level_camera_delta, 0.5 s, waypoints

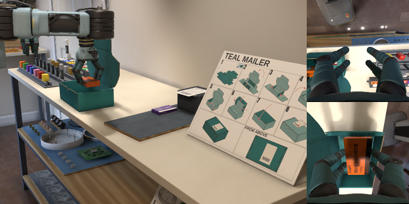R -264 342 1515, 0 100 -1, -85 -1 -53, 52, tips 18 -33 131, 19 35 131, -19 35 131, -19 -34 131. L -537 250 1666, 0 100 0, -49 0 87, 39, tips 18 28 131, 19 -28 131, -19 -27 131, -19 28 131. Base. Camera 1275, 0 28 96, 100 1 0

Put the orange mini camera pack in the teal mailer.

R471566554501501500485t500509498i500484497m500485497r500514497 L500500500500500500501t500500500i500500500m500500500r500500500 B500500500
